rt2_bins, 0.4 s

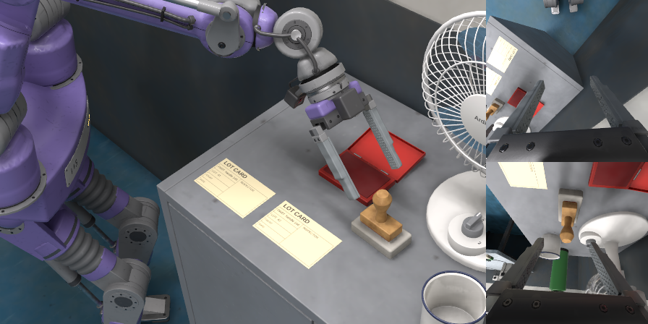R 608 -366 121, 43 -48 -77, 73 68 -1, 80. L 414 -4 250, 0 0 -100, 0 100 0, 80. Camera 523 -1162 940, -9 71 -70, 100 5 -9

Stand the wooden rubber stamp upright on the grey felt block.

0 117 141 168 128 128 128 0 128 128 128 128 128 128 0
